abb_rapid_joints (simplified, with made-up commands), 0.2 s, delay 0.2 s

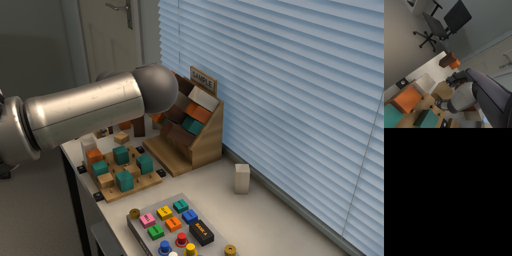R joints 99 14 69 107 -90 -32 5, 361 172 835, 1 0 -100, 3 100 0, 31, tips 13 17 104, 20 61 105, 5 61 105, -8 36 46. Torso joints 706. Base. Camera 73 -740 1390, 47 71 -51, 83 -55 0
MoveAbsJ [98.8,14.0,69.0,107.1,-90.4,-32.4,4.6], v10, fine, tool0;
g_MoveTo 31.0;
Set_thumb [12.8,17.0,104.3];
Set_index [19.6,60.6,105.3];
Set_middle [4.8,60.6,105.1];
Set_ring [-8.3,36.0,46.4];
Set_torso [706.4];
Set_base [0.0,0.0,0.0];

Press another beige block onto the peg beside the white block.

MoveAbsJ [95.8,13.0,67.1,104.8,-90.7,-30.2,1.8], v80, fine, tool0;
g_MoveTo 16.4;
Set_thumb [13.9,33.2,100.5];
Set_index [18.8,51.9,103.6];
Set_middle [5.3,51.8,102.3];
Set_ring [-8.3,36.0,46.3];
